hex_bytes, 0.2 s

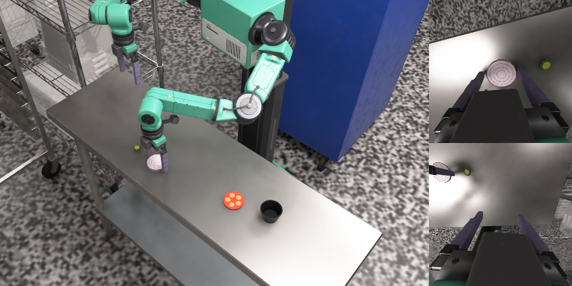R -280 974 1196, 0 100 0, -66 0 75, 80. L -183 1150 959, 0 100 0, -66 0 75, 78. Camera 1164, 1 74 67, 100 -1 0

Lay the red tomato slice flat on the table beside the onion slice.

8008008008008008000007F67E5797800800800071
